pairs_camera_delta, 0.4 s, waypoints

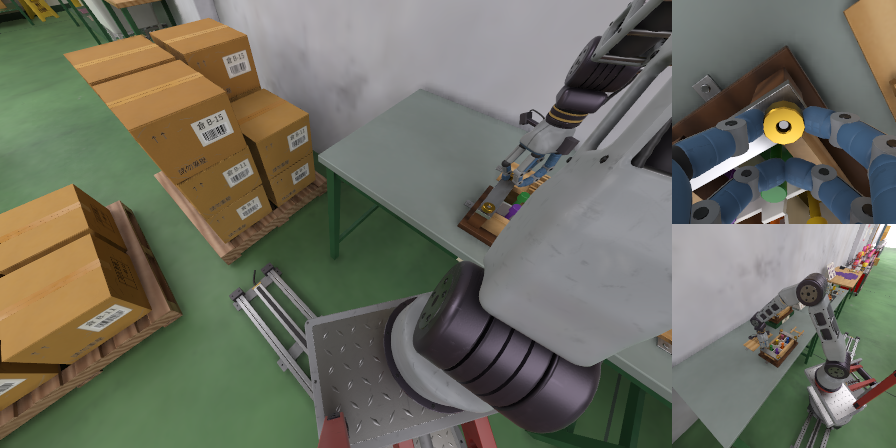R 477 -120 587, 2 64 77, 97 -19 13, 20, tips 18 -18 146, 18 19 146, -18 6 142, -18 -5 142. Base. Camera 519, 0 -56 -83

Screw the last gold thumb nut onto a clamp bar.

position x=-14 y=-3 z=+2 rotation rx=-0.1 ry=+29.8 rz=+44.0 grip=-15 thumb thumb_x=+0 thumb_y=+18 thumb_z=-8 index index_x=+0 index_y=-26 index_z=-11 middle middle_x=+0 middle_y=-12 middle_z=-6 ring ring_x=+0 ring_y=+12 ring_z=-6
